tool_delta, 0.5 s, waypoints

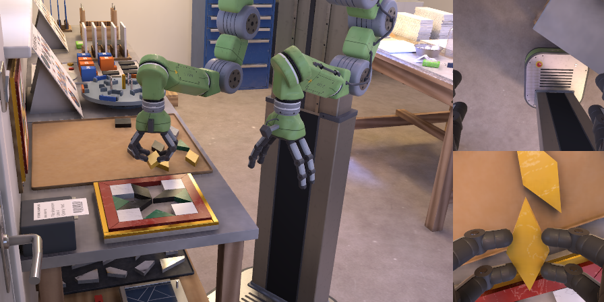R -174 628 1366, 0 100 1, 100 0 -3, 24, tips 19 -21 130, 18 19 131, -18 19 131, -18 -20 131. L 156 544 1153, 0 100 0, -76 0 65, 126, tips 18 74 147, 18 -74 147, -18 -74 147, -18 74 147. Base. Camera 682, 2 40 92, 100 -5 0

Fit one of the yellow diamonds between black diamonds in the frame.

R387524500500499506485t500507497i500487493m500487493r500514493 L501500500500500500500 B500500500
